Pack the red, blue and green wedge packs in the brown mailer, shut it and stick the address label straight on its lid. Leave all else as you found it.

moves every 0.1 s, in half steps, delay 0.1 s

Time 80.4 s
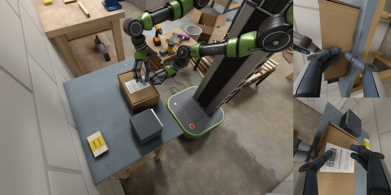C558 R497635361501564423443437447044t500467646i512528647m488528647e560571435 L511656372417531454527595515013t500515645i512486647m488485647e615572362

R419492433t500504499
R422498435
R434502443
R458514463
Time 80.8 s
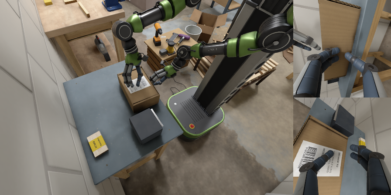C558 R485633352501564423443437447040t500470646i512528647m488528647e547564427 L511656372417531454527595515013t500515645i512486647m488485647e616572362

R482522481
R517520506
R548512525
R576508540
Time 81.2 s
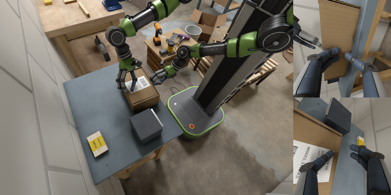C558 R480636347501564423443437447039t500472645i512528647m488528647e539559422 L511656372417531454527595515013t500515645i512486647m488485647e616572362

R593506548t500497501
R596504549
R590502549t500495502
R559490543
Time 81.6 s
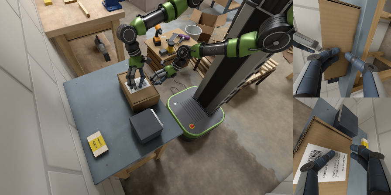C558 R492637354501564423443437447037t500474645i512528647m488528647e553568430 L511655372417531454527595515013t500515645i512486647m488485647e616572362

R522480537t500494501
R475474519
R440476501t500499500
R410482489t500502500
